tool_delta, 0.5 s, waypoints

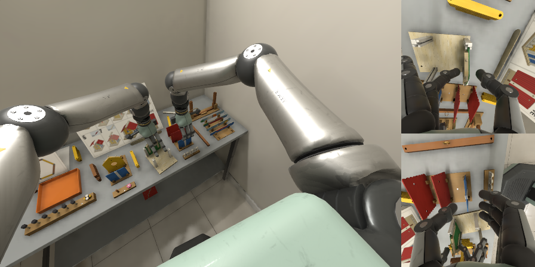R -87 564 514, 0 100 0, 54 0 -84, 40, tips 0 -29 145, 23 28 147, 0 28 147, -23 28 147. L -261 579 472, -8 99 8, -68 -11 73, 29, tips 0 24 145, 23 -97 134, 0 -23 146, -23 -100 131. Base. Camera 686, 0 74 67, 100 0 0

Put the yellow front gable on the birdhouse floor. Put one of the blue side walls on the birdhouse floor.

R500500500500500500501t500500500i500500500m500500500r500500500 L534512454502500503511t500506500i500494495m500494500r500498498 B500500500
